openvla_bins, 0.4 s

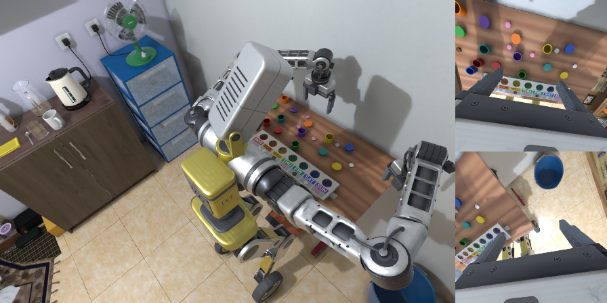R 517 128 835, 15 57 81, 30 75 -58, 110. L 368 -197 1138, 15 61 78, 61 56 -56, 110. Base. Camera 1047, -15 -61 -78

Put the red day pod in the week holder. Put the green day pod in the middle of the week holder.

133 162 168 134 122 138 255 128 128 128 128 128 128 255 128 128 128
